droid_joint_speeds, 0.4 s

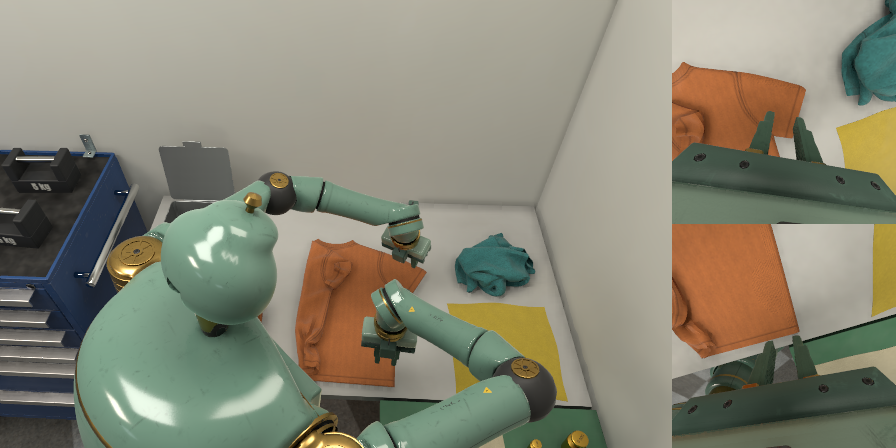R joints 96 24 -109 113 -123 86 -152, 386 -70 92, -2 0 -100, 60 -80 -1, 25. L joints 93 8 -107 59 -122 78 -131, 631 76 93, 27 6 -96, 25 -97 1, 28. Torso joints 326. Base. Camera -71 -399 1131, 47 49 -74, 72 -70 -1

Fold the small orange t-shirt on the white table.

[-0.22, -0.06, -0.17, -0.15, -0.20, -0.23, -0.05, 0.77, -0.31, -0.28, -0.01, -0.64, 0.06, -0.30, -0.35, 0.75, 0.000, 0.000, 0.000, 0.000]
